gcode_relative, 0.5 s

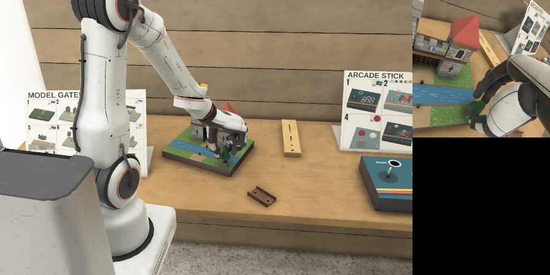R 515 -186 91, 4 -1 -100, 70 -71 4, 32, tips 21 40 177, 34 93 178, 9 93 178, -14 57 94, -30 56 85. Base. Camera -521 -351 794, 83 18 -53, 21 -98 -1

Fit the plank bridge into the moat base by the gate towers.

G91 G1 X-1.8 Y0.5 Z83.3 A0.0 B0.0 C0.0 S32.1
